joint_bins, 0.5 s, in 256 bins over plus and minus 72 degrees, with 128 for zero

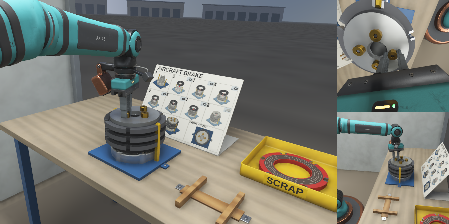R joints 4 -5 103 0 81 -91, 608 -43 174, 0 0 -100, -100 6 0, 23. Camera -147 -336 482, 92 18 -35, 21 -98 4

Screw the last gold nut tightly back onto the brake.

128 128 128 128 128 231 0
